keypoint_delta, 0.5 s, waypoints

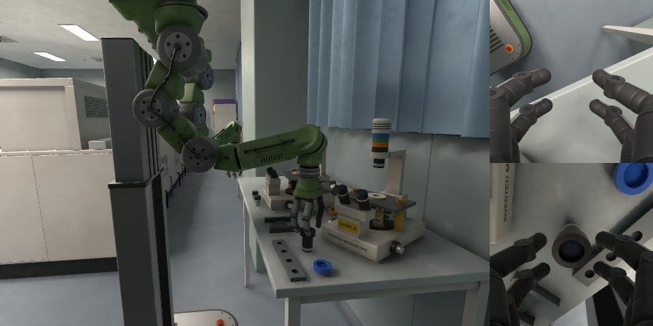R 182 317 717, 0 100 0, -62 0 -78, 49, tips 18 -33 147, 18 33 146, -18 33 147, -18 -33 146. L -63 312 1428, 0 100 0, 39 0 92, 42, tips 19 29 146, 18 -29 146, -18 -29 146, -18 29 147. Base. Camera 1195, 0 17 99, 100 2 0

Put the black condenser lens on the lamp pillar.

R499512500490500486511500513t500509500i500491500m500491500r500507500 L500500500502500504498500496t500500500i500500500m500500500r500500499 B500500500
